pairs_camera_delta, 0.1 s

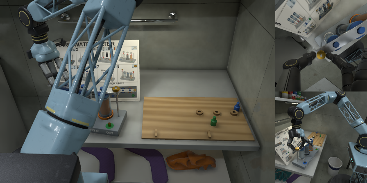R -372 -56 1097, 3 81 58, 65 42 -63, 31, tips 0 -28 176, 30 124 157, 0 26 178, -30 125 157. Base. Camera 780, -3 -81 -58

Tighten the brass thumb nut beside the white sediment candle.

position x=+0 y=+0 z=+0 rotation rx=+0.0 ry=+1.6 rz=+1.2 grip=-19 thumb thumb_x=+0 thumb_y=+6 thumb_z=+0 index index_x=+0 index_y=+0 index_z=+0 middle middle_x=+0 middle_y=-4 middle_z=+0 ring ring_x=+0 ring_y=+0 ring_z=+0 | base forward=+0 left=+0 turn_left=+0.0
